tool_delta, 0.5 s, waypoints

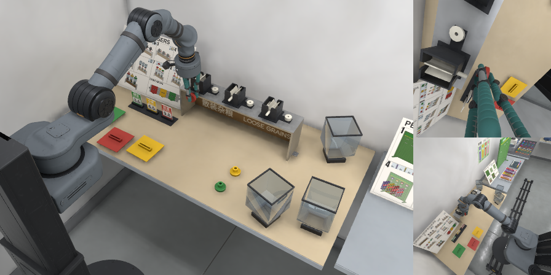R -69 985 1289, 5 99 12, 59 6 -81, 25. Base. Camera 1164, 0 69 72, 100 1 0

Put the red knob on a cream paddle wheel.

R506485479496499516476 B500500500
